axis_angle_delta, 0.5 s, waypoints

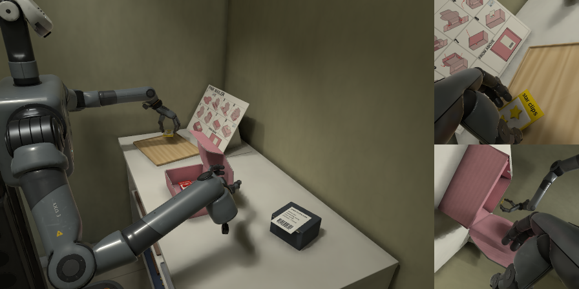R 581 -205 164, 87 47 -15, -48 88 -2, 50, tips 17 13 124, 27 80 125, 6 80 124, -16 80 121. L 578 495 73, 0 0 -100, -91 41 0, 46, tips 17 -15 124, 26 -78 125, 6 -78 124, -15 -77 121. Base. Camera 180 -947 681, 39 82 -42, 91 -42 3

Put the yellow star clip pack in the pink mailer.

right position: -0.1 -0.1 0.0; rotation: 0.72 -0.69 -0.09 0.1; gripper: 5.0; thumb: 0.0 0.0 0.0; index: 0.0 0.0 0.0; middle: 0.0 0.0 0.0; ring: 0.0 0.0 0.0
left position: -5.0 -18.9 2.6; rotation: 0.00 0.00 1.00 9.6; gripper: 3.1; thumb: 0.1 -1.7 -0.3; index: -0.1 1.0 -0.2; middle: 0.0 0.4 -0.1; ring: 0.0 0.3 0.0
base: 0.0 0.0 0.0
